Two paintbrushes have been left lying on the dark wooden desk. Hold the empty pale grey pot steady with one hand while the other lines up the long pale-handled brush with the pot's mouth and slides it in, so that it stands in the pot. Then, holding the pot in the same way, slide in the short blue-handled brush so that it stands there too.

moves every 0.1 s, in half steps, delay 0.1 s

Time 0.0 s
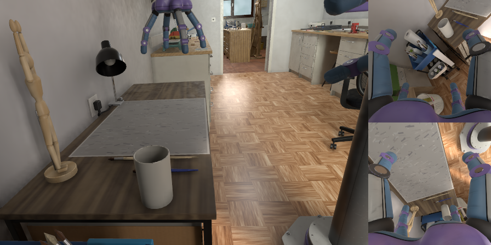C523 R490516463500600500534500406195t500390679i609500679m500609679r391500679 L550520307414549515516499599196t500610679i610500679m500390679r390500679

hold
Ri503500499r497500499
Ri513500494r487500494
Ri523500489r477500489
Ri526500486r474500486
Ri521500486r479500486
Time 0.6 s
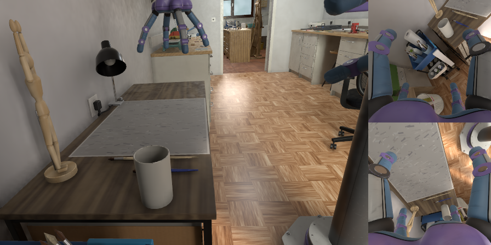C523 R490516463500600500534500406195t500390679i627500671m500609679r373500671 L550520307414549515516499599196t500610679i610500679m500390679r390500679

Ri514500489r486500489
Ri505500495r495500495
Ri505500496r495500496
Rt500501500i506500495m500499500r494500495 Lt500499500i499500500m500501500r501500500
R495504496498498501500t500512500m500488500 L498504501502500499500t500488500i488500500m500512500r512500500
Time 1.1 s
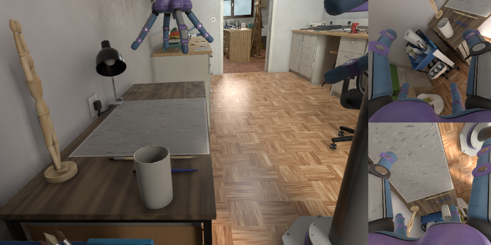C523 R490516463500600500534500406195t500390679i640500663m500609679r360500663 L550520307414549515516499599196t500610679i610500679m500390679r390500679

R489508491497494502500 L496512505504502499500i488500500m500512500r512500500
R480518482491490504500t500510500m500489500 L492524510511502498500t500490500i489500500m500511500r511500500
R471528471485484506500t500506499m500490499 L488538515515502497500t500494500i489500500m500511500r511500500
R462540463480480509500t500505500m500489500 L484552523521504495500t500495500i489500500m500511500r511500500
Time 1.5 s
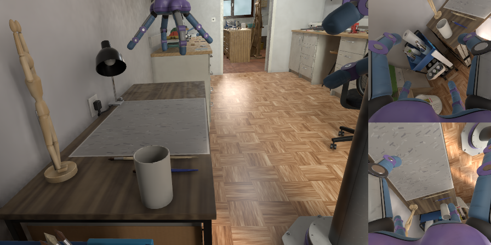C523 R487518461498600496538497408175t500403679i646500658m500597679r354500658 L550522308415549517517495598175t500598679i597500679m500403679r403500679

R454548454477476513500t500506500m500489500 L482566527527506494500t500495500i489500500m500511500r511500500
R454552447475476517500t500507500m500488500 L481574532532506493500t500493500i496500500m500504500r504500500
R456552446474476518500t500508500m500489500 L480578535533506492500t500492500i496500500m500504500r504500500
R460550448475476520500t500508500m500489500 L480580538533508492500t500492500i496500500m500504500r504500500
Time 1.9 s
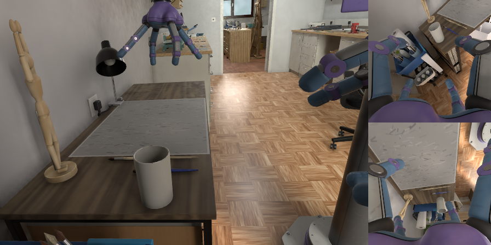C523 R479528451493598481553488416153t500410679i646500658m500583679r354500658 L546536314418549529520476595156t500590679i585500679m500415679r415500679

R463550450474476522500t500508500m500495500 L481580540536506492500t500500501i493500500m500507500r507500500
R470546453476480526500t500508500m500495500 L483576538533504492500t500491500i479500499m500521499r521500499
R479540459479484526500t500508500 L488568535529504493500t500500499i499500500m500501500r501500500
R484534462482486527500t500497500m500498500 L490556531524504493500t500498499i506500500m500494500r494500500
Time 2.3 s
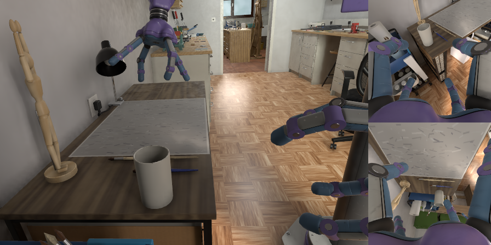C523 R471538440483591463569484429133t500421679i646500658m500574679r354500658 L542552323422544545522452585140t500584680i576500679m500424679r424500679

R491526470486488526500t500505500i498500502m500486499r502500502 L492544524518502495500
R498520475488490525500t500503500i500500499m500499500r500500499 L495536521514502495500
R502516482491492523500m500502500 L497528517512502497500
R503510491496496519500t500502500i502500498r498500498 L497518509508500497500
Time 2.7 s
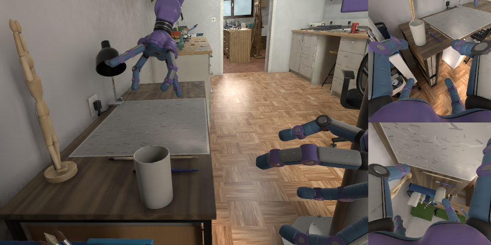C523 R468543433472583452577490438120t500426679i645500659m500565679r355500659 L540562329425539553521439576144t500582679i581500679m500419679r419500679

R507504493497496517500t500502500i503500497r497500497 L497508507504500499500
R509500492497496517500i503500497r497500497 L499506506503500498500
R509498492498498516500i505500496m500501500r495500496 L499508503
R511494498501498516500i503500497r497500497
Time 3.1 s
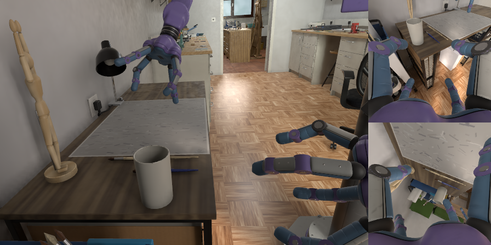C523 R469544430463578449580499440123t500428679i642500661m500571679r358500661 L540565331425538555521435573144t500582679i582500679m500418679r418500679

R515492504504500517500
R519490506507500517500i504500496r496500496
R526480509510500522500i505500496r495500496
R530472511511498524500
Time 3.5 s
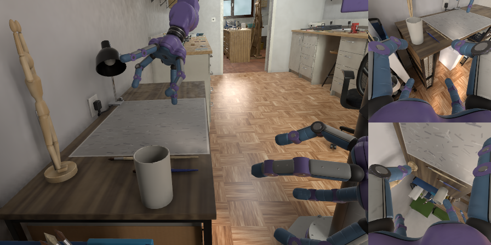C523 R471543430455574450580509441124t500428679i641500662m500571679r359500662 L540566331426538555520435573144t500582679i582500679m500418679r418500679

R532468512514498520500
R534470511514500517500
R533480506
R527492501
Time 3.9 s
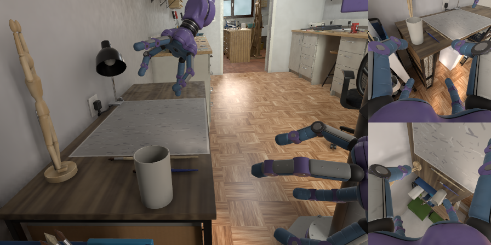C523 R477537433444571457578527443124t500428679i646500657m500571679r354500657 L540566331426538555520435573144t500582679i582500679m500418679r418500679

R520500501
R521502495498500497500
R533510487490502492500
R541520479483506490500
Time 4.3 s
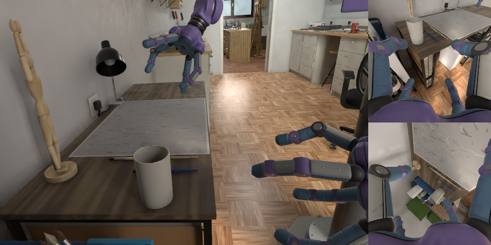C523 R483536433444571457578527443124t500428679i646500657m500571679r354500657 L540565331426538555520435573144t500582679i582500679m500418679r418500679

R542522476479508487500 L500500500501500502500
R536520475481506486500
R528514474483506490500
R518512473486506493500
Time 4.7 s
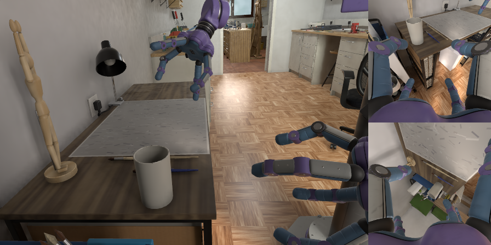C523 R491540428448570451577513437124t500428679i646500657m500571679r354500657 L540566331425537555521434573144t500582679i582500679m500418679r418500679

R509510474489506495500
R502510472493506497500
R496508469496504498500
R494510466498504497500
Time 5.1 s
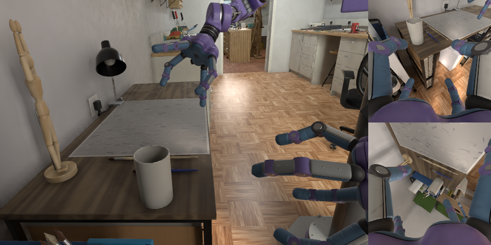C523 R494542422449568448575505434124t500428679i646500657m500571679r354500657 L540565331425537555521434573144t500582679i582500679m500418679r418500679

R492510467499504498500
R490510461499504498500
R489510452501502497500
R487512446502502496500
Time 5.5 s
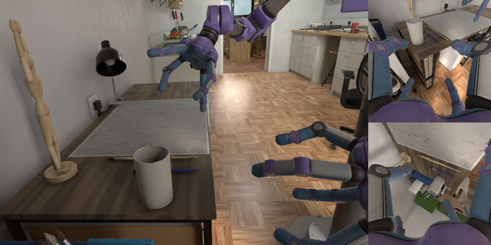C523 R492544415450569448573502432124t500428679i646500657m500571679r354500657 L540565331425537555521434573144t500582679i582500679m500418679r418500679

R486512440502502496500
R485514428503502493500
R484514419504502492500
R482514406506502491500
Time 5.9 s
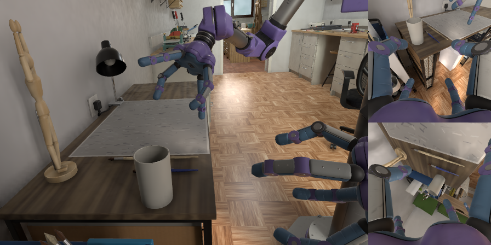C523 R489547402452572449573500432124t500428679i646500657m500571679r354500657 L540566331425537555521434573144t500582679i582500679m500418679r418500679

R481514397510504490500
R480514388512504489500
R482512389512502489500
R488508397510502490500
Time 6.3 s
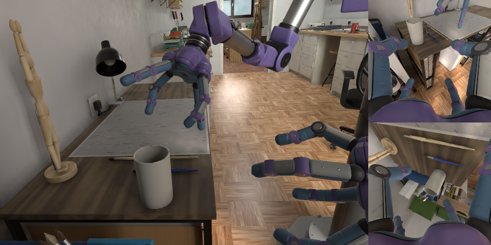C523 R486550380458578454572499431124t500428679i646500657m500571679r354500657 L540566331425537555521434573144t500582679i582500679m500418679r418500679

R492504411512502492500
R494500434509502496500
R495500457506500498500
R498502479
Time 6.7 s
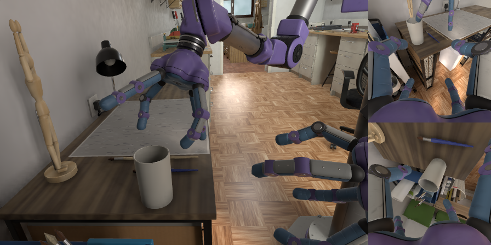C523 R484551361463584461572500431124t500428679i646500657m500571679r354500657 L540566331425537555521434573144t500582679i582500679m500418679r418500679

hold
R500500500500502500500
hold
hold
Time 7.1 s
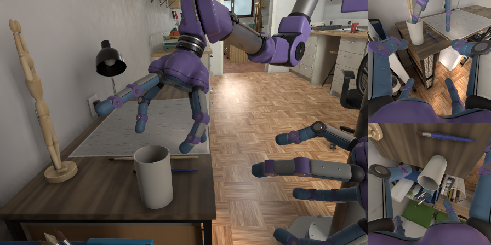C523 R484551358463585462572500431124t500428679i646500657m500571679r354500657 L540565331425537555521434573144t500582679i582500679m500418679r418500679

R496504498
R494512495
R490522492
R488530489
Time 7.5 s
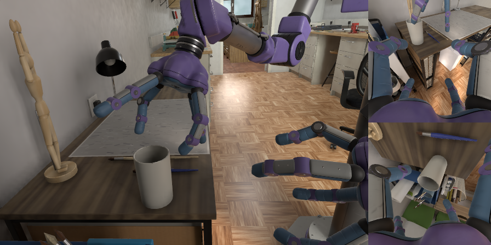C523 R484552358463585462572500431124t500428679i646500657m500571679r354500657 L540566331425537555521434573144t500582679i582500679m500418679r418500679

R485536486
R487538485
R487532487
R489524491
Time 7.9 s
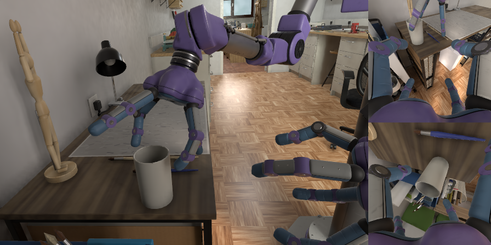C523 R481560355464585462572500431124t500428679i646500657m500571679r354500657 L540566331425537555521434573144t500582679i582500679m500418679r418500679

R493516493
R497510495
hold
R500502500
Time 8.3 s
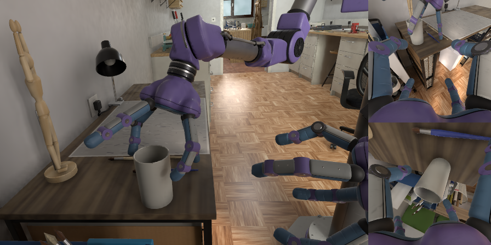C523 R479564353463585462572500431124t500428679i646500657m500571679r354500657 L540566331425537555521434573144t500582679i582500679m500418679r418500679

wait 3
Rt500505500m500495500
hold
Rt500505500m500495500
Rt500505500m500495500
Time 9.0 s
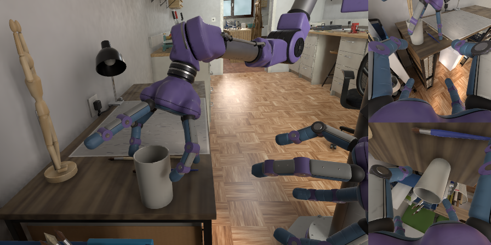C523 R479564353463585462572500431117t500432679i646500657m500568679r354500657 L540566331425537555521434573144t500582679i582500679m500418679r418500679

Rt500505500m500495500
Rt500505500m500495500
Rt500505500m500495500
Rt500505500m500495500
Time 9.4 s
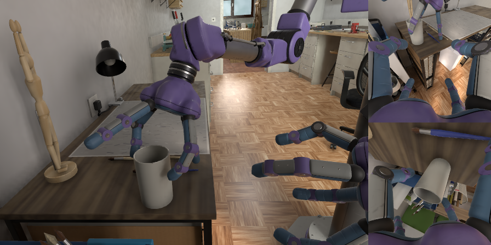C523 R479564353463585462572500431106t500438679i646500657m500563679r354500657 L540566331425537555521434573144t500582679i582500679m500418679r418500679

Rt500505500m500495500
Rt500506500m500495500
Rt500506500m500495500
Rt500506500m500495500
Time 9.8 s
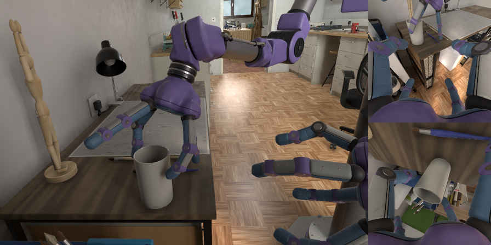C523 R479564353463585462572500431093t500444679i646500657m500557679r354500657 L540566331425537555521434573144t500582679i582500679m500418679r418500679

Rt500506500m500495500
Rt500506500m500495500
Rt500506498m500495500
Rt500506495m500495500
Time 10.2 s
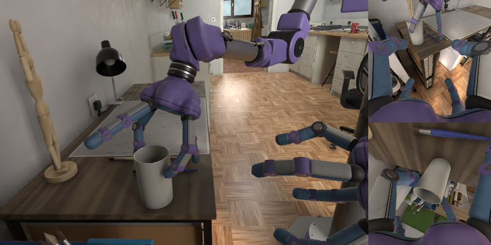C523 R479564353463585462572500431080t500452679i646500657m500551679r354500657 L540566331425537555521434573144t500582679i582500679m500418679r418500679

Rt500505493m500495498
Rt500504493m500495496
Rt500504494m500496496
Rt500502501i499500501m500495499r501500501
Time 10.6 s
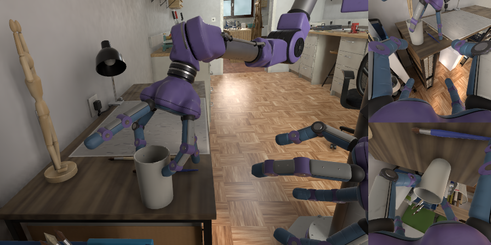C523 R479564353463585462572500431068t500458672i646500657m500546677r354500657 L540566331425537555521434573144t500582679i582500679m500418679r418500679

Rt500505501i496500504m500488498r504500504
Rt500509500i493500506m500482496r507500506
Rt500511497i491500507m499482495r509500507
Rt500512495i490500508m499483494r510500508
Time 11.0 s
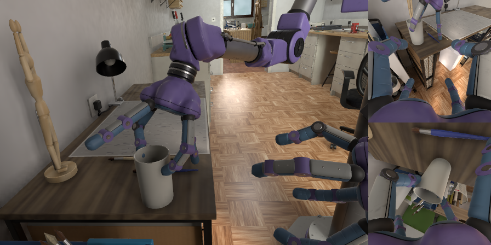C523 R479564353463585462572500431065t500459673i642500661m500544677r358500661 L540565331425537555521434573144t500582679i582500679m500418679r418500679

Ri493500505m499483493r507500505
Ri497500502r503500502
Ri498500501r502500501
Rt500510495i497500502r503500502
R500494500i496500502r504500502
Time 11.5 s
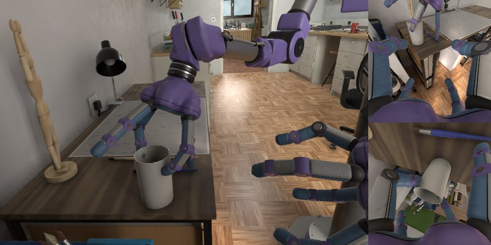C523 R479564353463585462572500431064t500460673i630500670m500544677r370500670 L540566331425537555521434573144t500582679i582500679m500418679r418500679

R503490501
R512482499i497500502r503500502
R522478500t500511495i495500502r505500503
R536476500
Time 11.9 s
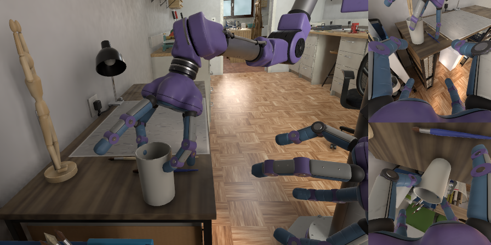C523 R481561353463585462572500431064t500460673i626500673m500544677r374500673 L540566331425537555521434573144t500582679i582500679m500418679r418500679

R548482503i497500501r501500501
R554492504i495500502r501500500
R552504506i494500502r499500499
R543516502i495500502r497500498
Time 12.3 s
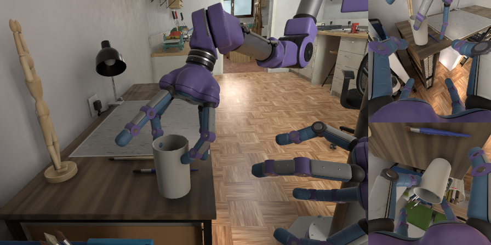C523 R491558354463585462572500431064t500460673i619500675m500544677r378500675 L540566331425537555521434573144t500582679i582500679m500418679r418500679

R529522504r501500500
R516522502
R507518500
R502510499r503500501
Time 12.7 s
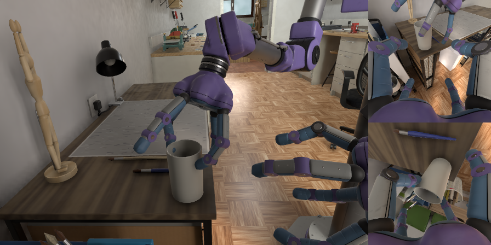C523 R496563355463585462572500431064t500460673i616500677m500544677r379500675 L540565331425537555521434573144t500582679i582500679m500418679r418500679

R501506502r504500502
hold
Rr503500501
hold
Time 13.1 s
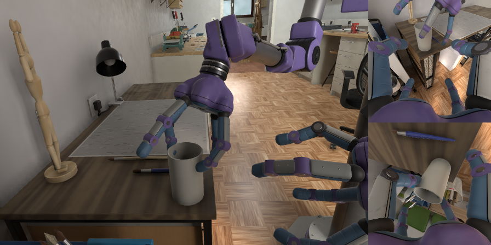C523 R496564355463585462572500431064t500460673i616500677m500544677r383500677 L540566331425537555521434573144t500582679i582500679m500418679r418500679

R500500500
hold
R500502500t500506498m500491497
Rt500499500m500499500
Rt500498503m500502501
Rt500496505m500504501
Rt500488505i509500496m500510501r491500496
Rt500479503i519500490m500520501r481500489
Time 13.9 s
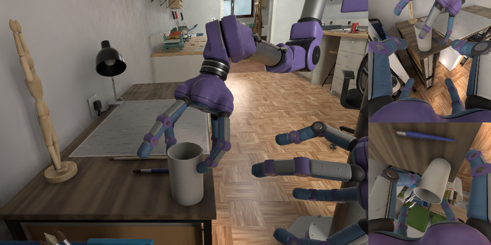C523 R496564355463585462572500431070t500457676i616500677m500546678r384500677 L540566331425537555521434573144t500582679i582500679m500418679r418500679

Ri520500488m500515501r480500488
Ri516500489m500509500r482500488
Ri513500490r488500491
Ri509500493r492500493
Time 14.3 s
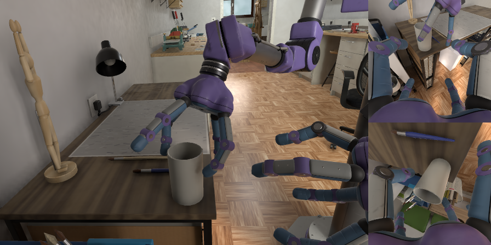C523 R496564355463585462572500431107t500437679i636500665m500563679r363500665 L540566331425537555521434573144t500582679i582500679m500418679r418500679

Rr495500496
Ri503500498
R500498500
hold
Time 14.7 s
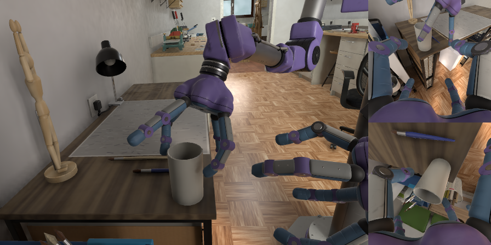C523 R496564355463585462572500431108t500436679i645500658m500564679r354500657 L540566331425537555521434573144t500582679i582500679m500418679r418500679

R502492503
R507484507
R512474511i502500498
R515466514
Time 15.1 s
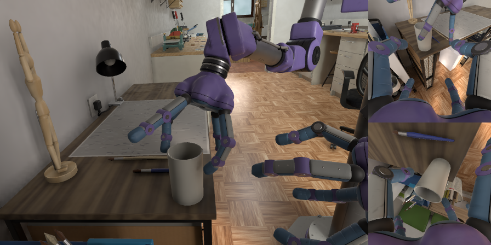C523 R497562356463585462572500431108t500436679i644500659m500564679r354500658 L540566331425537555521434573144t500582679i582500679m500418679r418500679

R516460516
R515462514
R512470511
R508480509i503500497
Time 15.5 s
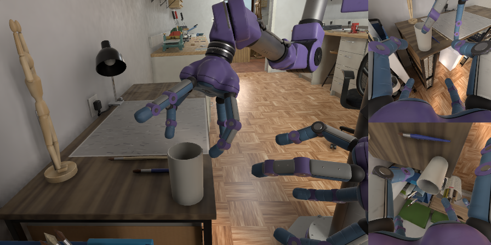C523 R500554359463585462572500430108t500436679i644500660m500564679r354500658 L540565331425537555521434573144t500582679i582500679m500418679r418500679

R505488507
hold
hold
R500500500
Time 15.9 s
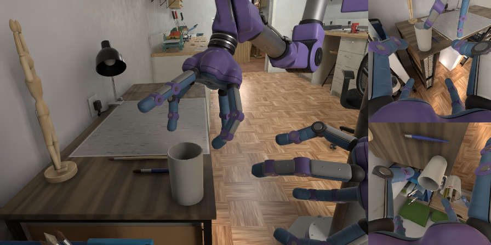C523 R501552360463585462572500431108t500436679i644500660m500564679r354500658 L540566331425537555521434573144t500582679i582500679m500418679r418500679

hold
Rt500506500i502500498m500494500 L498500501
R493500497502502499500t500512500m500488500 L491500504
R485498496503506501500t500513500m500488500 L482500510
R472498495506512501500t500513499m500488500 L468500517
R462498494508516502500t500513493m500488495 L454500524
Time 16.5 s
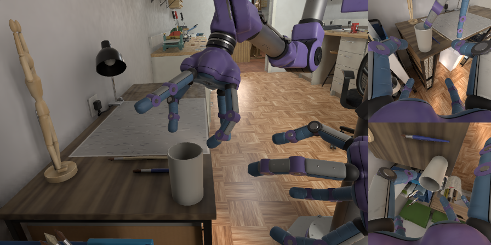C523 R500552360463585463571501429088t500447679i643500661m500554679r354500658 L538565332425537555521434572144t500582679i582500679m500418679r418500679

R449500493511522502500t500513489m500488491 L438500530
R439498493511528502500t500511487m500489488 L431502537
R434500499512532499500t500511491m500488489 L429502538500496500500
R434504509509532496500t500509495m500488493 L431504537499494498500
